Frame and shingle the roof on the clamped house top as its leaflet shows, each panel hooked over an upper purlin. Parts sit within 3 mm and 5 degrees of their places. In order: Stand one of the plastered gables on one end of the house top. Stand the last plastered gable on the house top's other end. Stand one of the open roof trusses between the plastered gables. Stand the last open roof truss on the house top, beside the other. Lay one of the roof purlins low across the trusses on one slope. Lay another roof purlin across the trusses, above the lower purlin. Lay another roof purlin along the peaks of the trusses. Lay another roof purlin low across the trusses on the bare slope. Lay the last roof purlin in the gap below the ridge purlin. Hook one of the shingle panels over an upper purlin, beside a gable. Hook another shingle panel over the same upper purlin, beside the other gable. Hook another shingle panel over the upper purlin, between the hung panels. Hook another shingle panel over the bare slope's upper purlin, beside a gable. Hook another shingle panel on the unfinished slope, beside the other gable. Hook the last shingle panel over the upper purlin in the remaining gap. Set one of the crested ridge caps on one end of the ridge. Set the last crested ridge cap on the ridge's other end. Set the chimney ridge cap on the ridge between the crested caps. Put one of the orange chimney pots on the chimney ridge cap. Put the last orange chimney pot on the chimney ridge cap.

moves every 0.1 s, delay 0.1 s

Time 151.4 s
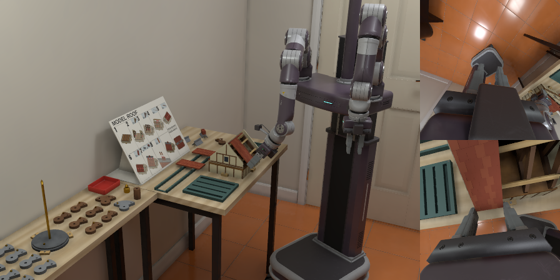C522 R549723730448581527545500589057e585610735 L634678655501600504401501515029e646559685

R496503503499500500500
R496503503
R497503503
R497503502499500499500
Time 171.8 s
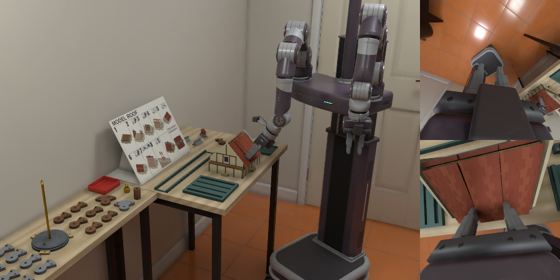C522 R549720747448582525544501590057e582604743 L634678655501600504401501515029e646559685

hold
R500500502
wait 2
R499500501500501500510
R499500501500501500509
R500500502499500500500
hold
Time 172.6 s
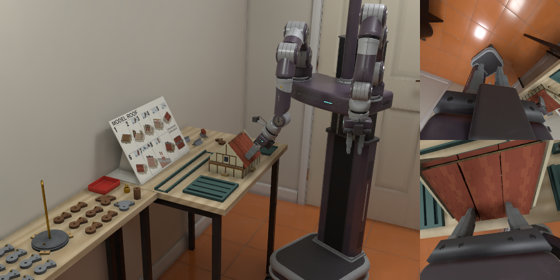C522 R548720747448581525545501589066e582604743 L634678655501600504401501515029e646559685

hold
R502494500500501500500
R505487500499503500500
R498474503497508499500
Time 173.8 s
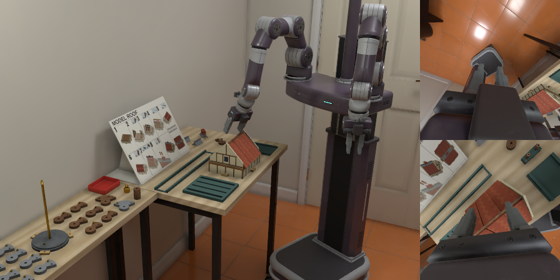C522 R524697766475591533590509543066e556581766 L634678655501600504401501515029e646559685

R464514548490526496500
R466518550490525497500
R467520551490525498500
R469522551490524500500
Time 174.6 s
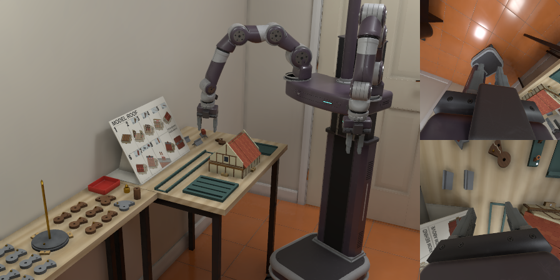C522 R497714805500599513596504472066e531599802 L634678656501600504401501515029e646559685

R477527544491519502500
R483524534493514502500
R488518524495510502500
R494510513497506502500
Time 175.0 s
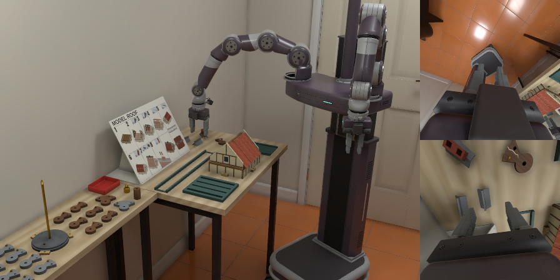C522 R488725821501600502586500449066e529612815 L634677656501600504401501515029e646559685

hold
hold
R501499500
hold
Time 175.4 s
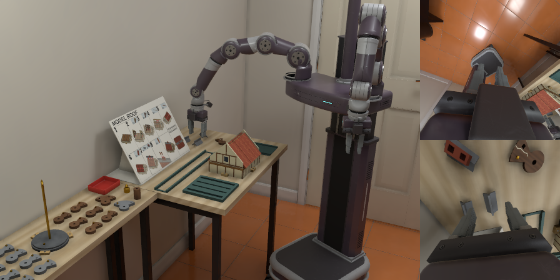C522 R487726823500600500584500446066e529614817 L634678656502600504401501515029e646559685

hold
hold
R502499499
hold
hold
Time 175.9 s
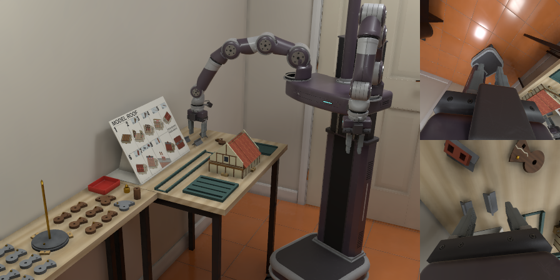C522 R487727823500600500584500446066e529614817 L634677656502600504401501515029e646559685

hold
R501508499500499499460
R500517497500499499460
R501518497500500500473
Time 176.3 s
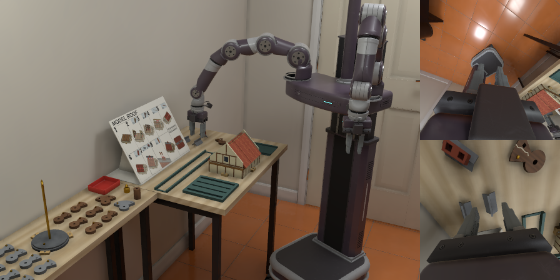C522 R487730823501600500585499447025e528618816 L634678656501600504401501515029e646559685

R500511499
R500506500
R501504500
R501502500
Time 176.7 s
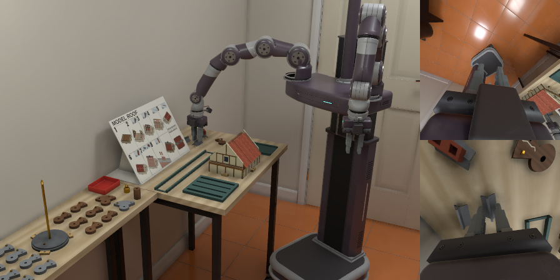C522 R487734822501600500585499447024e528621816 L634677656502600504401501515029e646559685

hold
hold
hold
R502499500500500500476
hold
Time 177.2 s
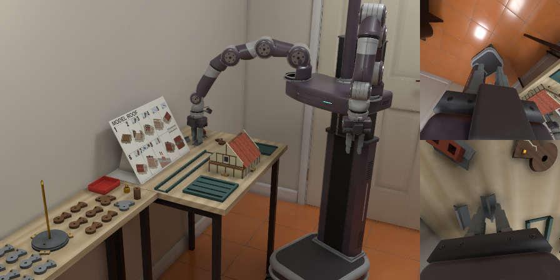C522 R487735822501600500585499447023e528622816 L634678656502600504401501515029e646559685

hold
hold
R500497500
R501495500
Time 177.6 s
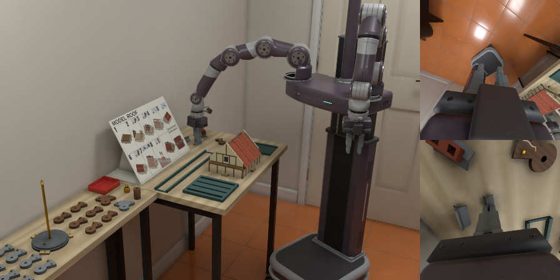C522 R487734822501600500585499447002e528622816 L634678656502600504401501515029e646559685

R502487497
R505478491
R510469481501499499500
R516466470
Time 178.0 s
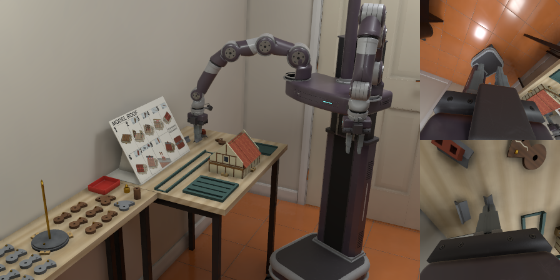C522 R489727818500600500585500447002e529612813 L634677656502600504401501515029e646559685

R519466461500499499500
R520468456499499498500
R521470455499498498500
R522471455
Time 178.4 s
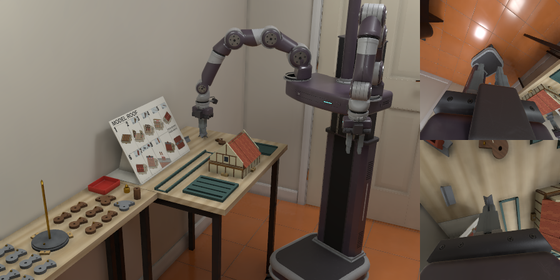C522 R496714801501600501586499448002e532596802 L634678656502600504401501515029e646559685

R523472455500499499500
R523473454500499498500
R523474454499498499500
R524474453
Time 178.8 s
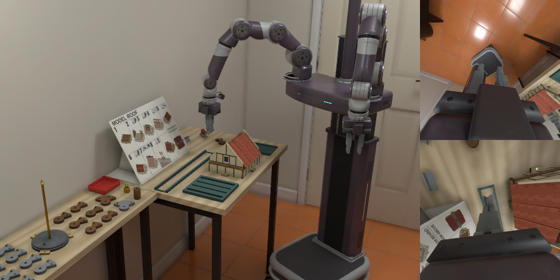C522 R505702782502600501587499450002e538584789 L634678656502600504401501515029e646559685

R524475453499499499500
R524476453499498499500
R524479452
R524481452499498500500
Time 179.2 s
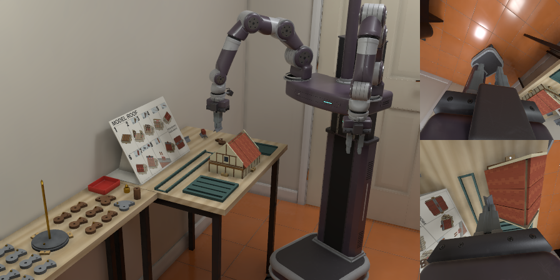C522 R515693763501600501588499452002e547576778 L634678655502600504401501515029e646559685

R524488453
R523497456499498500500
R518505465
R512510477499499500500
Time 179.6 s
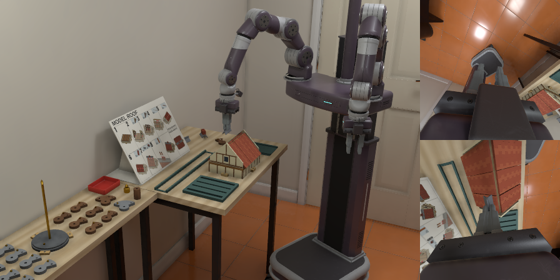C522 R524691745501600501589500454002e554575767 L634678655501600504401501515029e646559685

R507509487
R504504495499500501500
hold
hold
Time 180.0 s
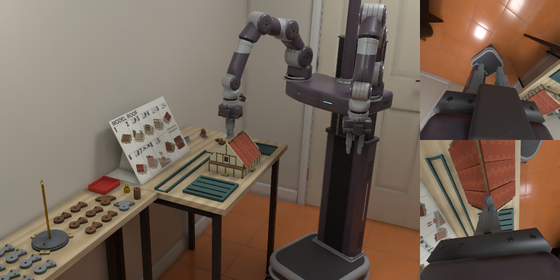C522 R526693742500600500589500454002e554576764 L634678655501600504401501515029e646559685

hold
R500500501
hold
R499500502
hold
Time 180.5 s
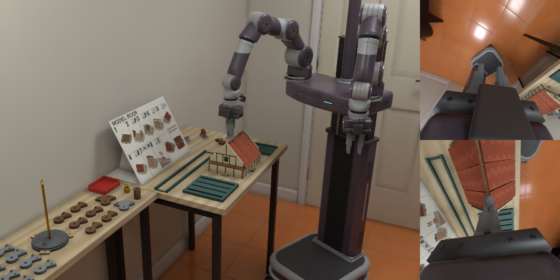C522 R525694742500600500589500454002e554577764 L634678655501600504401501515029e646559685

hold
hold
R501501501500500500509
R501503501
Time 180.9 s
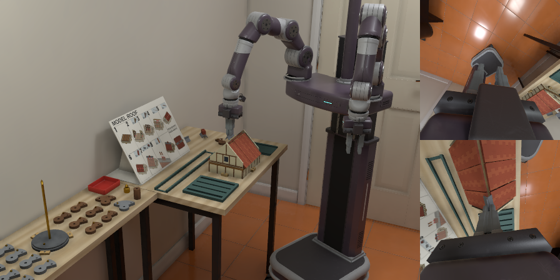C522 R525694742500600500589500454002e554577764 L634678655501600504401501515029e646559685

R501505501
R501505502
R501505502499499500500
R501505502499499500509
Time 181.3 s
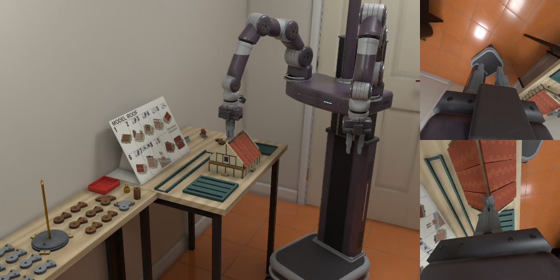C522 R525696742500600500589500454003e553578764 L634678655501600504401501515029e646559685

R501505502
R501505501
R501505501
R501505500
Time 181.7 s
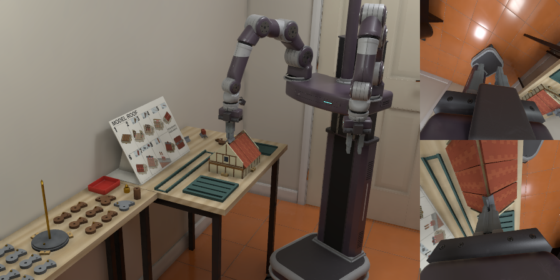C522 R526698743500600500589500455003e552580764 L634678655501600504401501515029e646559685

R500504500
R500503500
R500502500
R500502500
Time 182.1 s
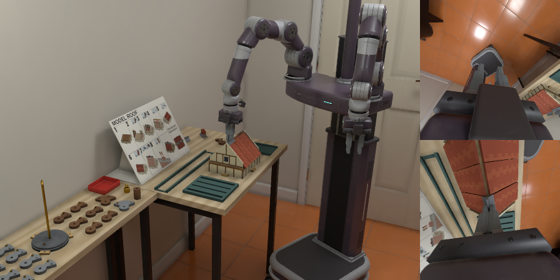C522 R525700742500600500589500455003e552582763 L634678655501600504401501515029e646559685

R501502501
R501501501
hold
hold
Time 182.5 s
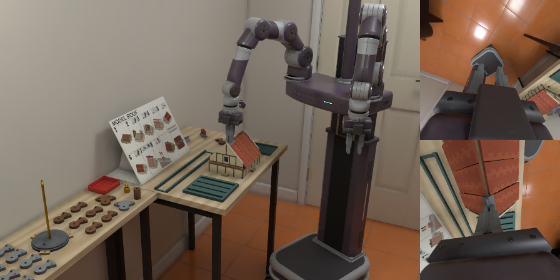C522 R526701742500600500589500455003e551582763 L634678655501600504401501515029e646559685

hold
hold
hold
R501499501
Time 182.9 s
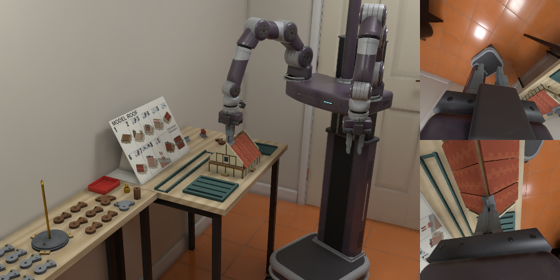C522 R525701742500600500589500455003e551582763 L634678655501600504401501515029e646559685

hold
hold
hold
hold
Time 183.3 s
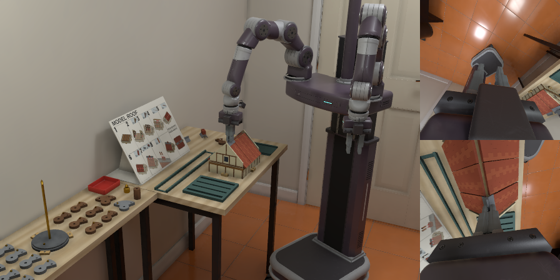C522 R526701742500600500589500455003e552582763 L634678655501600504401501515029e646559685

hold
hold
hold
hold
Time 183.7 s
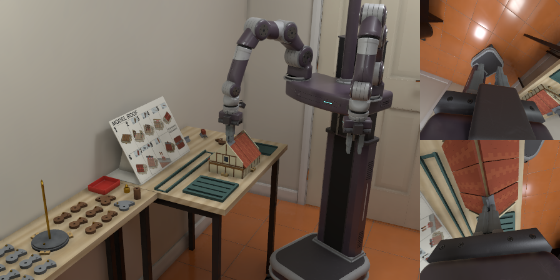C522 R526701742500600500589500455003e552582763 L634678655501600504401501515029e646559685

hold
hold
hold
hold
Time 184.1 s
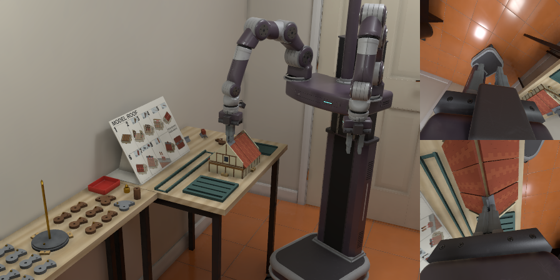C522 R526701742500600500589500455003e552582763 L634678655501600504401501515029e646559685

hold
R500499501500500499520
hold
R501499501500500500500
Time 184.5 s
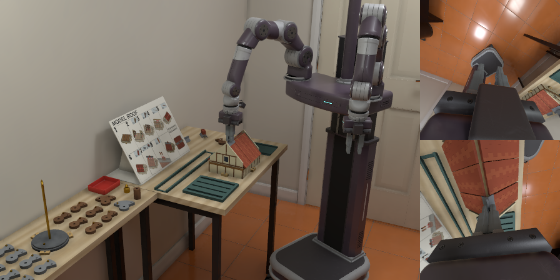C522 R526701742501600500589499455024e551582763 L634678655501600504401501515029e646559685

hold
hold
R500497501
R500494501
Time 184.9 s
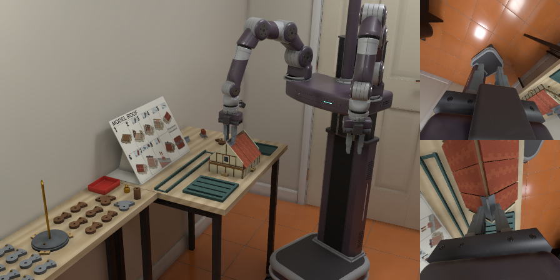C522 R526701742501600500589499455023e551582763 L634678655501600504401501515029e646559685

R499488503500503500500
R497481507500508499500
R493480514499516498500
R489487522498525497500
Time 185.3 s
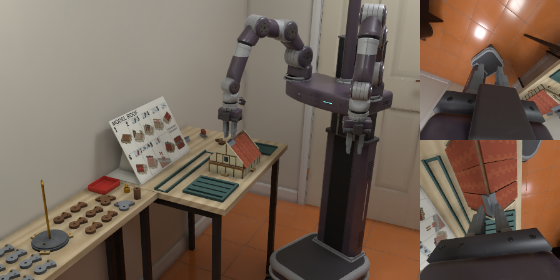C522 R525695744501600500585499448023e552577766 L634678655501600504401501515029e646559685

R486495527498531496500
R484500529498533496500
R483503529498533496500
R483505530499533496500
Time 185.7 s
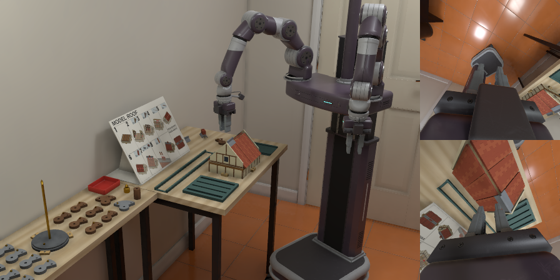C522 R518694754505600495555493417023e547577775 L634678655501600504401501515029e646559685

R483507530499533496500
R483508530498533497500
R482509531498533497500
R482509532498533496500
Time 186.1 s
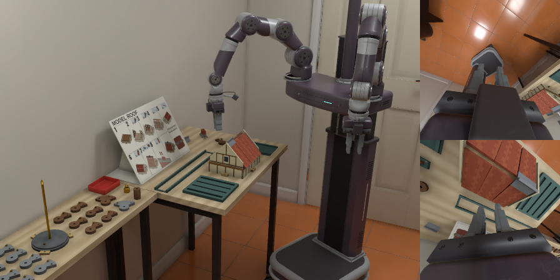C522 R511697767507599489509488401023e541581785 L634678655501600504401501515029e646559685

R481510531498533496500
R481510531498532496500
R481510531498532497500
R481511532497533497500
